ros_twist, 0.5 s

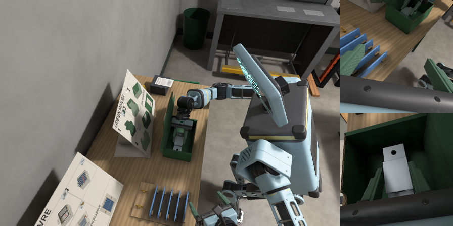R 490 204 903, -18 73 -67, 97 24 0, 43. L 261 483 1033, 61 -60 -53, -70 -71 0, 110. Base. Camera 290 778 1833, 27 -60 -76, -90 -44 2

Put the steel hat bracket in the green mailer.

right_twist: {linear: {x: 0.000, y: 0.001, z: -0.057}, angular: {x: 0.00, y: 0.00, z: -0.02}}
right_gripper: {position: 0.033}
left_twist: {linear: {x: 0.000, y: 0.000, z: 0.000}, angular: {x: 0.00, y: 0.00, z: 0.00}}
left_gripper: {position: 0.110}
cmd_vel: {linear: {x: 0.000, y: 0.000}, angular: {z: 0.000}}
